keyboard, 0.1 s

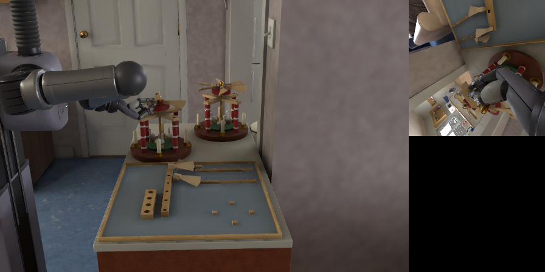R -174 381 1331, 84 -33 43, 36 93 0, 0, tips 11 33 104, 20 43 105, 4 43 106, -8 36 47. Base. Camera 598, 0 35 94, 100 1 0

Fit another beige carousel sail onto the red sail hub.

> d1 f4
